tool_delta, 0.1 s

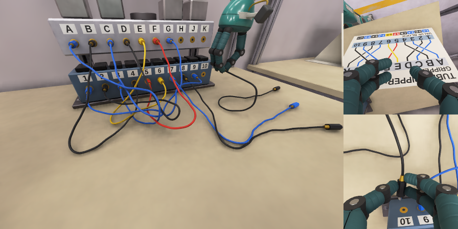R 156 95 381, -6 100 -3, -93 -7 -36, 7, tips 0 -12 144, 12 12 146, -12 12 146. L -480 -164 -97, -1 100 -2, -100 -1 -4, 27, tips 0 22 146, 12 -21 147, -12 -21 147. Base. Head -20 35. Camera 198, 0 58 81, 100 0 0

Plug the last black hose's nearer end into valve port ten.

R471503528500500490493t500517491i500486494m500486494 L500500500500500500501t500499500i500501500m500500500 B500500500
